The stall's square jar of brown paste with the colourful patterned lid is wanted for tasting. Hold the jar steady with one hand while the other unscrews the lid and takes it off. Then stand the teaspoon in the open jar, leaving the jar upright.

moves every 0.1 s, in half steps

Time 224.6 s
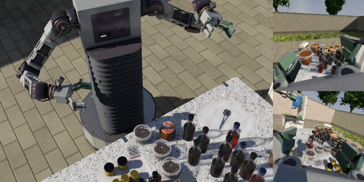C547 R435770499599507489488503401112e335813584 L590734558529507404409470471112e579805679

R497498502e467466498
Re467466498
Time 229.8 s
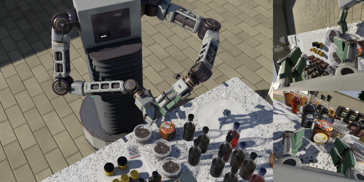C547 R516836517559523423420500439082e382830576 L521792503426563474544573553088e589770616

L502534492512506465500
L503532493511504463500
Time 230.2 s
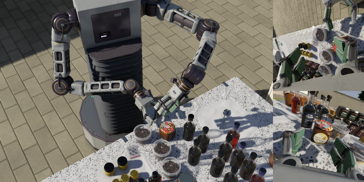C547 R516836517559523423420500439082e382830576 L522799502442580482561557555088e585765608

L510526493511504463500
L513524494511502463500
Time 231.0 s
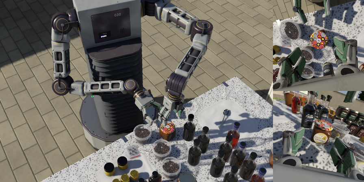C547 R516836517559523423420500439082e382830576 L529811498493600498579507560088e574756593

L509530499505500482500
L506528501502500489500
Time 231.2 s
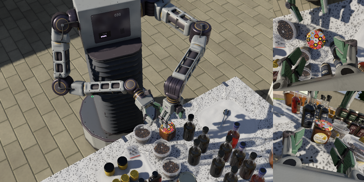C547 R516836517559523423420500439082e382830576 L531815498499600500580501560088e572756591

L499522503501500494500
L498512501
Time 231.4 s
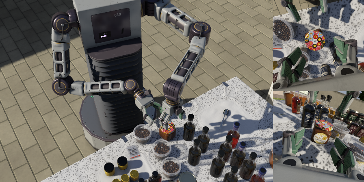C547 R516836517559523423421500439082e382830576 L531817498500600500580500560088e571757590

hold
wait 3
R497496502
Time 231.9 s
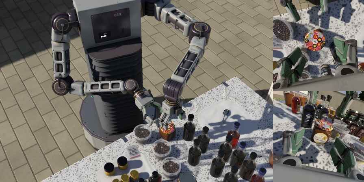C547 R516836517559523423421500439082e382830576 L531817498500600500580500561088e571757590

R497494502 L497494502
L497492502
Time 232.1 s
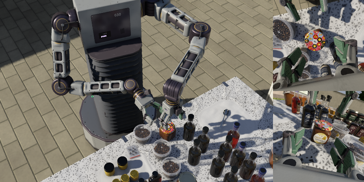C547 R515836517559523423421500439082e382830576 L531817498500600500580500561088e571757590

L498494504
hold
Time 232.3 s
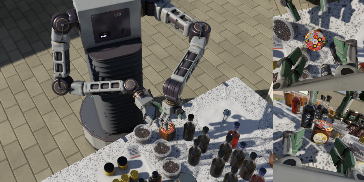C547 R515836517559523423421500439082e382830576 L530817498500600500580500561088e571757591

hold
R501500494 L491498504500498500500
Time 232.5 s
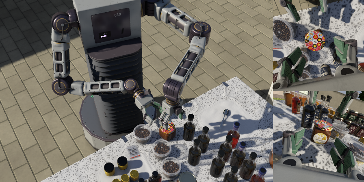C547 R515836517559523423421500439082e382830576 L531817498500600500580500561088e571757591

R504504488500502500500 L486502507500496500500
R511508478500504500500 L482512510500496500500
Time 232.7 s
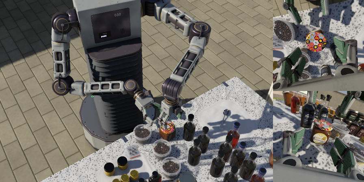C547 R516837516559523422420500440082e383830576 L529817499500600500579500562088e571757591

R517510469498506501500e531494488 L484522511500496500500e495504496
R523508462 L488528508
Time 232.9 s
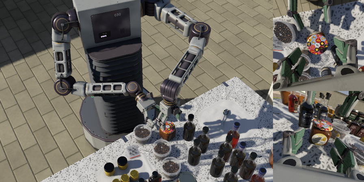C547 R518838512557523421419500442082e386830575 L527820500500600500578500563088e571758591

R523506462 L493528505
R522504468 L495526503
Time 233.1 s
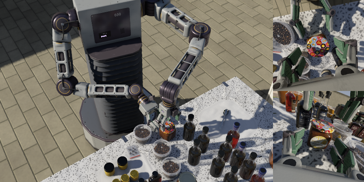C547 R521840508556522420419499442082e390829574 L527824500500600500578500563088e571759591

R516500474 L498520504
R510498483 L499514503
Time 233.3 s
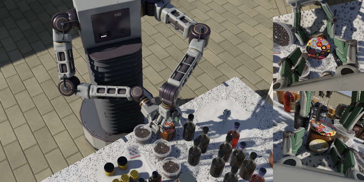C547 R523840505556522421419499442082e392828573 L527826500500600500578500563088e571760591

R505496489 L498506501
R502496496 L498500501
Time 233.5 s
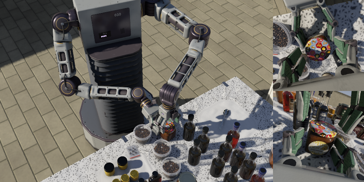C547 R524840503556523421419499442082e393828572 L527828500500600500578500563088e571761591

hold
hold
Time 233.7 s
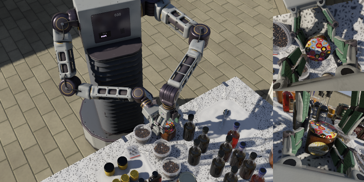C547 R524840503556523421419499442082e394828572 L527828500500600500578500563088e571761591

hold
R503502493501502497500 L497504499
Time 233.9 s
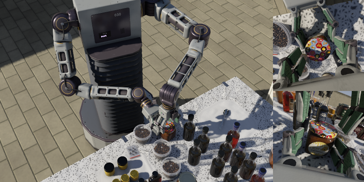C547 R524840503556522420418500442082e394828572 L527828500500600500578500563088e571761591

R507508485 L496510498
R505506489 L497508499
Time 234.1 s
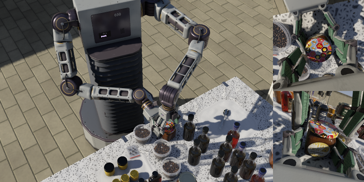C547 R525841502556522420418500443082e395828573 L527829500500600500578500563088e571761590

hold
hold
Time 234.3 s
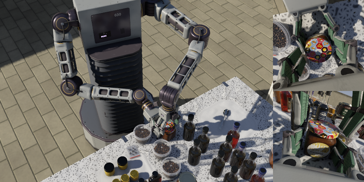C547 R525841501556522420418500443082e396828572 L527830500500600500578500563088e571761590

hold
R497498502500500500460 L500498500
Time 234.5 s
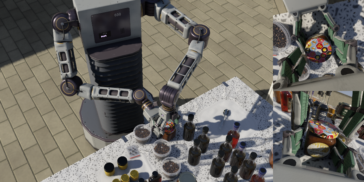C547 R525841501556522420418500443082e395828572 L527830500500600500578500563088e571761590

R498498501500500500460 L501500497502500499500
R498496501500500500460e502496492 L499500498
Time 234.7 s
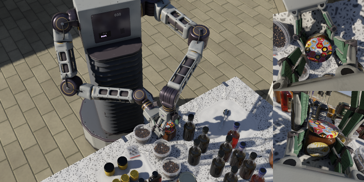C547 R525842501556522420418500443071e395828573 L527830499500600501578499563088e570762590

R498496501500500500490
R498496501500500500490
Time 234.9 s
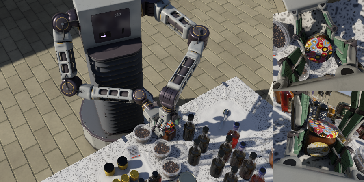C547 R525842501556522420418500443071e395828572 L527830499500600501578499563088e570762590

R498496501500500500490
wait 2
L498498501499500498460
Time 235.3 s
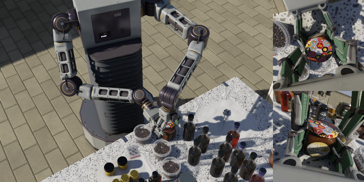C547 R525842501556522420418500443071e395828572 L527830499500600501578499563088e570762590

L498498501500500500460
L497496502500500500460
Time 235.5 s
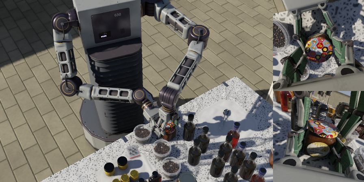C547 R525842501556522420418500443071e395828572 L527830499500600501578499563073e570762590

L497496502500500500460
L497496502500500500490
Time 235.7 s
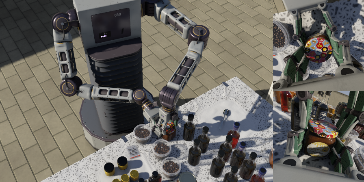C547 R525842501556522420418500443071e395828572 L527830499501600501578499563071e570762590

L497496502500500500490
L497496502498490501490
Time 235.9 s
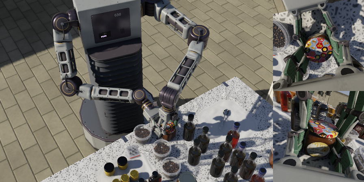C547 R525842501556522420418500443071e395828572 L527830499501600501578499563071e570762590

L497496502498476501500
L497496502500456500500
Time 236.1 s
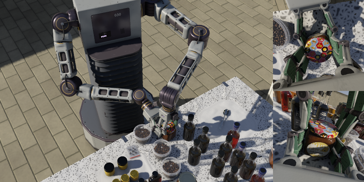C547 R525842501556522420418500442071e395828572 L527830499500600501574499567071e570762590

L497496502500434500500
L497496502497422499500
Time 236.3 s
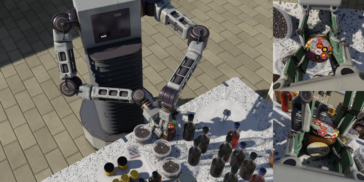C547 R525842501556522421418500442071e395828572 L527830499500600501560499580071e570762590

L497496502497420499500
L498496501498420501500
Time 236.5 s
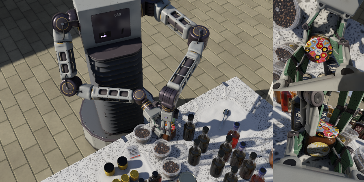C547 R525842501556522420418500443071e395828572 L527830499500600501526499597071e570762590

L498496501498422501500
L498496501499422498500
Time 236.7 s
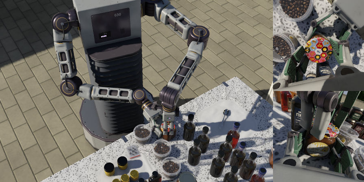C547 R525842501556522420418500443071e395828572 L527830499500600501496499600071e570763590

L497496502499422498500
L498496504497420499500
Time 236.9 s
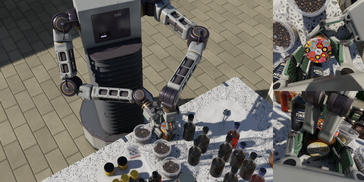C547 R525842501556522420418500443071e395828572 L527830499500600501467499594071e570763590

L498496504497418499500
L497496502499420498500
